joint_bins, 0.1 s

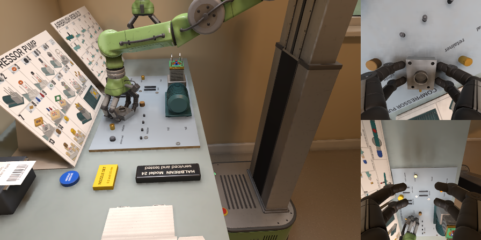R joints 8 -20 83 44 129 135 -59, 489 -254 1010, 0 0 -100, -100 -1 0, 52, tips 18 -34 134, 18 34 134, -18 34 134, -18 -34 134. L joints -13 19 29 30 152 93 41, 565 90 817, 0 0 -100, 56 83 0, 61, tips 18 38 139, 18 -38 139, -18 -38 139, -18 39 139. Torso joints 828. Base. Camera 390 846 1278, -4 -83 -55, -100 5 0

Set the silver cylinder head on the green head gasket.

128 128 128 128 128 128 128 105 128 128 128 128 128 128 128 128 128 128 128 128 128 128 128 128 128 128 128 111 128 125 124 128 132 122 128 132 122 128 124 122 128 128 128 128
